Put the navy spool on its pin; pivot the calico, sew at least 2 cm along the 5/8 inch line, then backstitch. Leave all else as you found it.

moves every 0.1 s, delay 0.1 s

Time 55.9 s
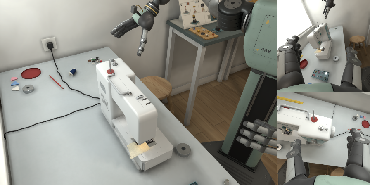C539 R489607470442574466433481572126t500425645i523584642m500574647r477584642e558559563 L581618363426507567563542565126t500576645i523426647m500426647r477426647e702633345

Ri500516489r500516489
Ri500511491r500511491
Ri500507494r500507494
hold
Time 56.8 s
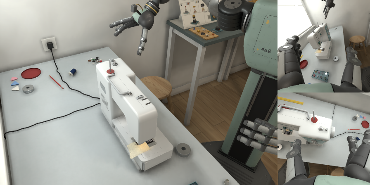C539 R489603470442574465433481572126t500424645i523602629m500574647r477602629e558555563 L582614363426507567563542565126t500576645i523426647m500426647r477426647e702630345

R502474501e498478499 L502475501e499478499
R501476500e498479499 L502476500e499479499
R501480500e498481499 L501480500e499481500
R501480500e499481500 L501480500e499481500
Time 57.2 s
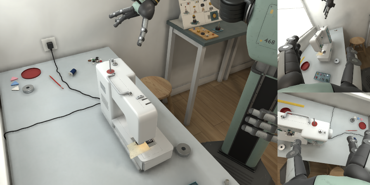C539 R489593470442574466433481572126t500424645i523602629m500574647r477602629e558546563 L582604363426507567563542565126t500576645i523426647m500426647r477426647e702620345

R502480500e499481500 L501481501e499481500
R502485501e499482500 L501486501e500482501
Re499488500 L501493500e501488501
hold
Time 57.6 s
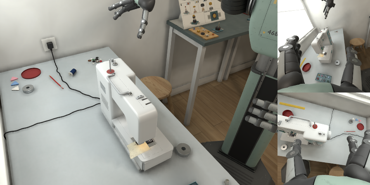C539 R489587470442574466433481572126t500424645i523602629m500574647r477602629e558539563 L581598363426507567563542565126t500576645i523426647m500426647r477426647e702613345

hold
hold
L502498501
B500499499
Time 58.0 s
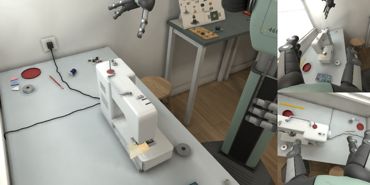C539 R489588470442574466433481572126t500424645i523602629m500574647r477602629e558539563 L581598363426507567563542565126t500576645i523426647m500426647r477426647e702613345

B503493496
B509483490
B515470482
B519460476
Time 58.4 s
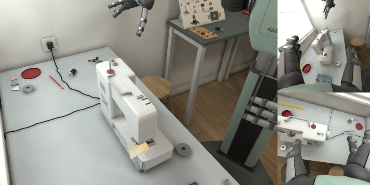C539 R484586476440573467435480574126t500424645i523602629m500574647r477602629e553539567 L573598366428506569565542563126t500576645i523426647m500426647r477426647e691613345

B523451471
B525446468
B526442465
B526442465
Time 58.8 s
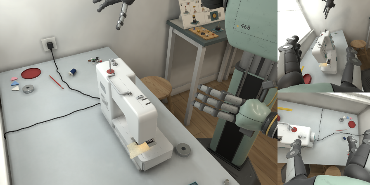C539 R460587499438574473442480579126t500424645i523602629m500574647r477602629e539539583 L538598381435507576571542557126t500576645i523426647m500426647r477426647e656613348

B525446467
B523450469
B520457473
B515468480
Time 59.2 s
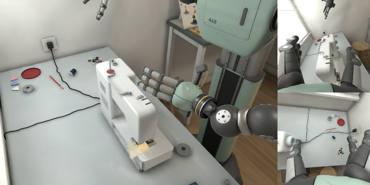C539 R442588521436574478449481584126t500424645i523602629m500574647r477602629e528539598 L510598397442507581575542550126t500576645i523426647m500426647r477426647e622613355

B510478487
B504491494
hold
hold
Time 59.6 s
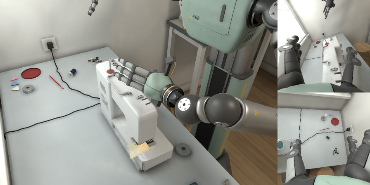C539 R436588530435574480452481586126t500424645i523602629m500574647r477602629e526539603 L500598404445507583577542548126t500576645i523426647m500426647r477426647e614613357

hold
hold
hold
hold
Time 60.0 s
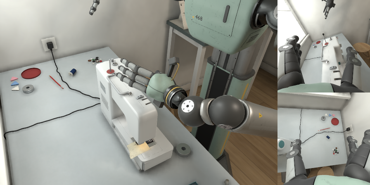C539 R436588529435574480452481586126t500424645i523602629m500574647r477602629e525539603 L501598403445507583577542548126t500576645i523426647m500426647r477426647e613613357

hold
hold
hold
R499503501498503498500t500501500m500499500
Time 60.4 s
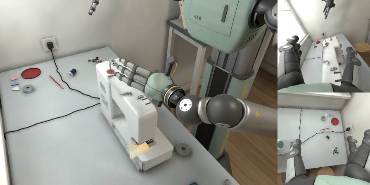C539 R436587529435574480452481586126t500424645i523602629m500574647r477602629e525539603 L501598403445507583577542548126t500576645i523426647m500426647r477426647e613613357

R496510503496507496500t500504500m500496500
R492520506493514493500t500508500m500493500
R489527509490520490500t500510500m500491500
R487534511487524487500t500511500m500490500
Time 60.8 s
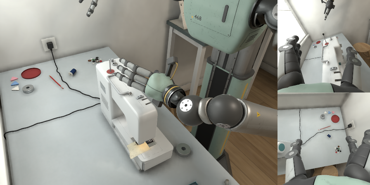C539 R433594531439577484465491593119t500431645i523602629m500568647r477602629e519539602 L501598403445507583577542548126t500576645i523426647m500426647r477426647e613613357

R486538512486526486500t500509500m500489500
R486541512485528486500t500507499m500490499
R486541512486527486500t500506499m500489499
R486542512486527486500t500506500m500489500
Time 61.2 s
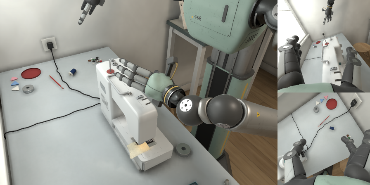C539 R427611536451586488504516599095t500441645i523602629m500554647r477602629e510542599 L500598403445507583577542548126t500576645i523426647m500426647r477426647e613613357

R485543512485527486500t500507500m500489500
R485544512485527486500t500508500m500489500
R484543512486527486500t500509500m500490500
R484543512486527486500t500509500m500495500
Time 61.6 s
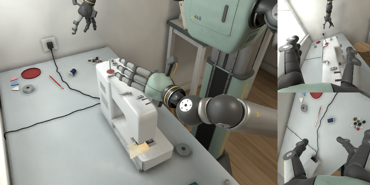C539 R419632542467593485552531580072t500450645i523602629m500539646r477602629e500548596 L500598403445507583577542548126t500576645i523426647m500426647r477426647e613613357

R484543511485527487500t500509499m500496500
R484542511486527487500t500509499
R483541511486527486500t500504500m500499500
R483539510486526487500t500507500i500498502m500484498r500498502
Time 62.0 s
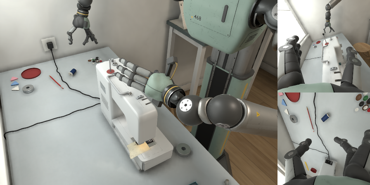C539 R412649546478595476581531549060t500458645i523602629m500536646r477602629e491557591 L500598404445507583577542548126t500576645i523426647m500426647r477426647e613613357

R484539509485527487500t500501500i500501500m500499500r500501500
R485537509485527487500t500503500
R487535510486527487500m500507501
R489530510487525488500
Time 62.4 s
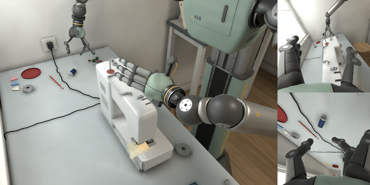C539 R405666549486591462598518506055t500461645i523602630m500533646r477602630e483568583 L500598403445507583577542548126t500576645i523426647m500426647r477426647e613613357

R492524509489522489500
R496516506492516492500
R499509503495510496500
R500503502498505499500
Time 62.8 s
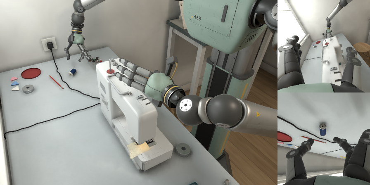C539 R401676552487587453597501476056t500462645i523601631m500535647r477601630e479575579 L500598403445507583577542548126t500576645i523426647m500426647r477426647e614613357

R501500500499502500500
hold
hold
hold
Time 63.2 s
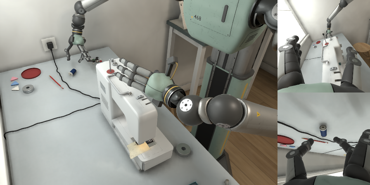C539 R401677552486587452596500473056t500462645i523601631m500535647r477601631e479576579 L500598403445507583577542548126t500576645i523426647m500426647r477426647e613613357

hold
R502498500
R503497500
R503497500
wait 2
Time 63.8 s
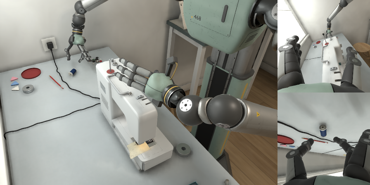C539 R402676552486587452596500473056t500462645i523601631m500535647r477601631e480575579 L500598403445507583577542548126t500576645i523426647m500426647r477426647e613613357

R501502498t500501500m500498500
R500507496t500505500m500495500
R499513492
R498518489500499500500t500501500m500499500
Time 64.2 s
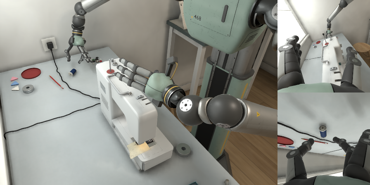C539 R401680551486587452596500473049t500465645i523601631m500532647r477601631e478578577 L501598403445507583577542548126t500576645i523426647m500426647r477426647e613613357

R498519488t500507499i500500499m500489498r500500499
R498518489t500501500i500501499m500499500r500501499
R499516491t500504499m500495499
R499515492t500500501i500504496m500504500r500504496
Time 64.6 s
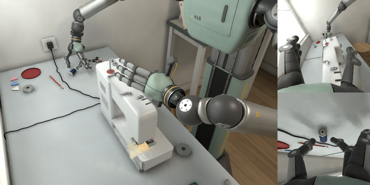C539 R399688546487586451597500474042t500468645i523599632m500527646r477600632e475584571 L500598403445507583577542548126t500576645i523426647m500426647r477426647e613613357

R500511494m500503500
R500508495
Ri500502498r500502498
R501500499
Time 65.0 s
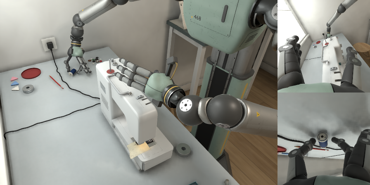C539 R399692544487586452597500474044t500468645i523599632m500530646r477599632e474588568 L500598403445507583577542548126t500576645i523426647m500426647r477426647e613613357

Rt500500499
hold
Ri500503498
Rr500503498
Ri500504496
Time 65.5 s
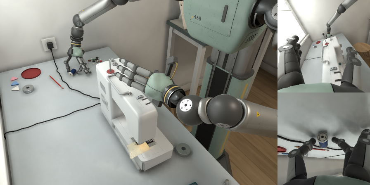C539 R399692544487587452597500474044t500468645i523600631m500530646r477599633e474588568 L500598403445507583577542548126t500576645i523426647m500426647r477426647e613613357

Rr500504496
Rt500501500m500499500
Rt500504500m500496500
hold
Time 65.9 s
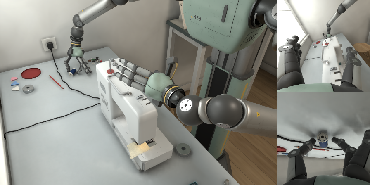C539 R399692544487587452597500474042t500469645i523603629m500529646r477602629e474588568 L500598403445507583577542548126t500576645i523426647m500426647r477426647e613613357

Rt500504500m500496500
Rt500504500m500496500
Rt500504500m500496500
Rt500504500m500496500
Rt500504500m500496500
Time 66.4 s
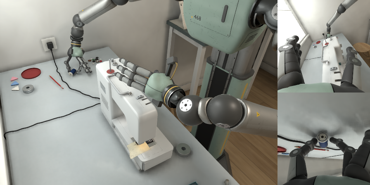C539 R399692544487587452597500474030t500475645i523603629m500523646r477603629e474588568 L500598403445507583577542548126t500576645i523426647m500426647r477426647e613613357

Rt500504500m500496500
Rt500504500m500496500
Rt500502500i500499501m500496499r500499501
Rt500509497i500496503m500484494r500496503
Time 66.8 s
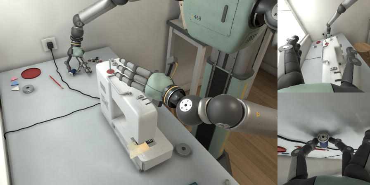C539 R399692544487587452597500474026t500477645i523603629m500521647r477603629e474588568 L500598403445507583577542548126t500576645i523426647m500426647r477426647e613613357

Rt500517493i500494505m500473488r500494505
Rt500520492i500494505m500471486r500494505
R502498500t500520492i500494505m500471486r500494505
R502495500i500494505r500494505
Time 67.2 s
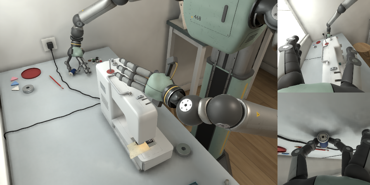C539 R399692544487587452597500474021t500479644i523597634m500518646r477597634e474588568 L500598403445507583577542548126t500576645i523426647m500426647r477426647e613613357

R502490500i500493505r500493505
R501482500i500493504r500493504
R501476500i500493504r500493504
R502473500i500493504r500493504
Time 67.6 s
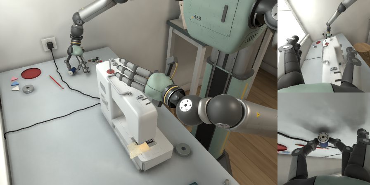C539 R399687544487587452597500474021t500479644i523588640m500518646r477588640e475583572 L500598403445507583577542548126t500576645i523426647m500426647r477426647e613613357

R502474500i500493504r500493504
R501479500i500493504r500493504
R501487499
hold
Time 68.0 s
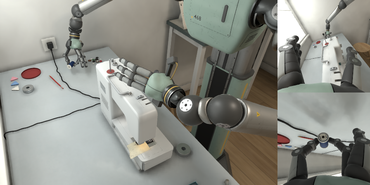C539 R399678544487587452597500474021t500479644i523581644m500518646r477581644e477578575 L501598403445507583577542548126t500576645i523426647m500426647r477426647e613613357

R501497500
hold
hold
hold
B498503496
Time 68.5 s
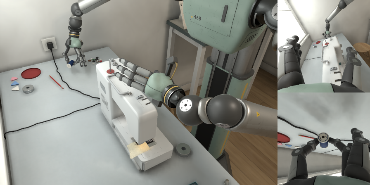C539 R399677544487587452597500474021t500479644i523579645m500518646r477579645e477578575 L500598403445507583577542548126t500576645i523426647m500426647r477426647e613613357

B491512484
B482524468
B474536453
B470543444
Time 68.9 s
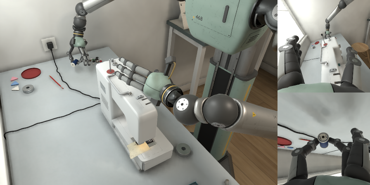C539 R410678555484587453595499468021t500479644i523579645m500518646r477579645e497577583 L502599408450507587580542543126t500576645i523426647m500426647r477426647e614613352

B468547440
B468547439
B472540447
B478531458
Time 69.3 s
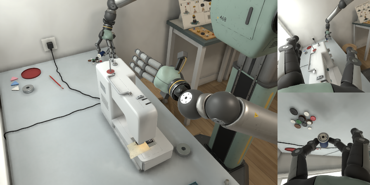C539 R450676577475587456587500451021t500479644i523579645m500518646r477579645e536578589 L515598416466506594586543528126t500576645i523426647m500426647r477426647e612613342

B486520472
B495508488
hold
hold
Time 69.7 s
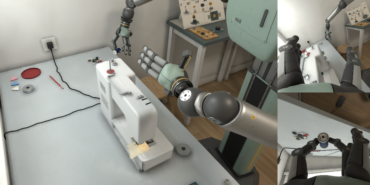C539 R464677584472587458584500446021t500479644i523579645m500518646r477579645e548578589 L518598418473507596588542522126t500576645i523426647m500426647r477426647e610613340

hold
hold
hold
hold
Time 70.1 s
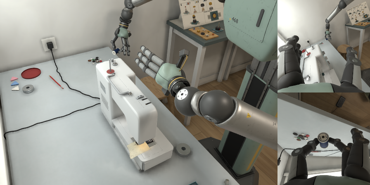C539 R464677584473587458584500446021t500479644i523579645m500518646r477579645e548578590 L518598419473507596588542522126t500576645i523426647m500426647r477426647e611613340

R501499499
hold
hold
R504494496499500498500
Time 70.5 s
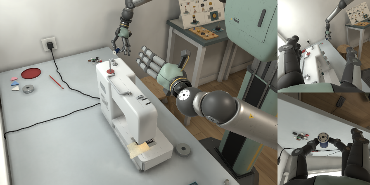C539 R464677584473587458584500446021t500479644i523579645m500518646r477579645e548578590 L517598419473507596588542522126t500576645i523426647m500426647r477426647e611613340

R507488492497501496500
R512480486493503492500
R516472479490504488500
R518466472488505486500
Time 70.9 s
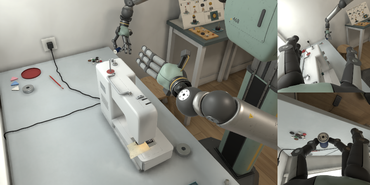C539 R467671580479586453582489443021t500479644i523579645m500518646r477579645e548575590 L518598419473507596588542522126t500576645i523426647m500426647r477426647e611613340

R520464469487506485500
R521463467487508485500
R521463465487509485500
R520464464487510486500
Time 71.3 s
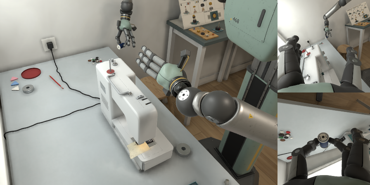C539 R476654565492578438568458440021t500479644i523579645m500518646r477579645e551570593 L518598419473507596588542522126t500576645i523426647m500426647r477426647e611613340

R519465463488511487500
R517466462489511487500
R516467461489512486500
R515468459489514486500
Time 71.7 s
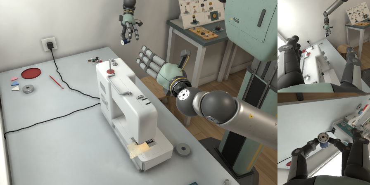C539 R483642551496569428550439438021t500479644i523579645m500518646r477579645e560562598 L518598419473507596588542522126t500576645i523426647m500426647r477426647e611613340

R514468458490515486500
R512469458491516486500
R509470455492517485500
R507472454493517484500e509499502
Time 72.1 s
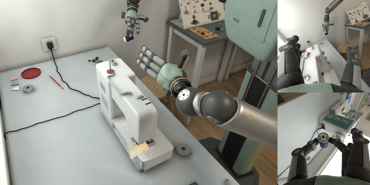C539 R488629533492561421521423439021t500479644i523579645m500518646r477579645e568555601 L518598419473507596588542522126t500576645i523426647m500426647r477426647e611613340

R504473452494518482500e503504500
R501475452495518481500e496506500
R498477452496518480500
R495478451497518479500
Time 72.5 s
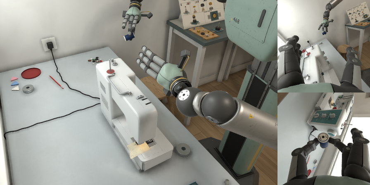C539 R489618512487558419483419444021t500479644i523579645m500518646r477579645e567557600 L518598419473507596588542522126t500576645i523426647m500426647r477426647e611613340

R492480451498517478500
R489481450498516477500
R488482450498515475500
R486482451498513474500
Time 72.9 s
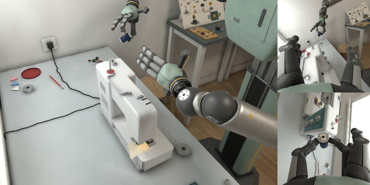C539 R484609488488561421440433457021t500479644i523579645m500518646r477579645e552564594 L518598419473507596588542522126t500576645i523426647m500426647r477426647e611613340

R484482451498512474500
R484481451498511473500
R485480452497510473500
R487478453496509474500e459503456
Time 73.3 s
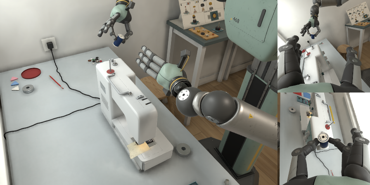C539 R478602470498561421415458469021t500479644i523579645m500518646r477579645e530570577 L517598419473507596588542522126t500576645i523426647m500426647r477426647e611613340

R489479455496508475500e466500457
R491478459495506478500e472500460
R494479464495505481500
R497485475497504487500
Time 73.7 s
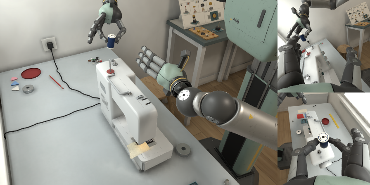C539 R473593451511554417403489480021t500479644i523579645m500518646r477579645e518570560 L518598419473507596588542522126t500576645i523426647m500426647r477426647e611613340

R499490486498502493500
R500494494498501497500
hold
hold
